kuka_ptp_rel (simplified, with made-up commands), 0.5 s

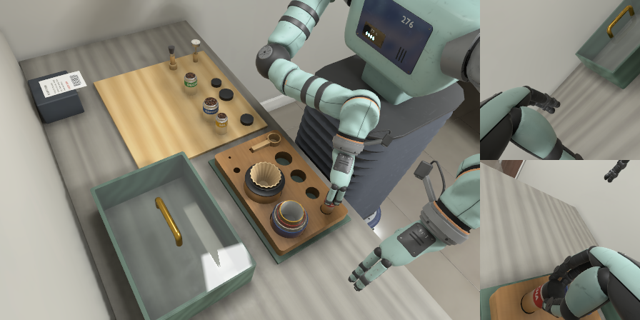R joints 65 -1 -67 95 53 -102 93, 363 201 867, -1 4 -100, 82 57 1, 20, tips 11 22 104, 21 54 105, 4 55 105. L joints 46 100 -39 118 91 -63 61, 480 382 1000, 0 0 -100, -100 0 0, 81, tips 13 10 103, 18 -89 104, 3 -89 105. Torso joints 232. Base. Camera 815 417 1529, -37 -49 -79, -85 53 8

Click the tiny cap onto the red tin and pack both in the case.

R: PTP_REL {A1 -2.06, A2 0.21, A3 -2.85, A4 -2.46, A5 -4.31, A6 5.23, A7 -1.55}
R: GRIP(4.9)
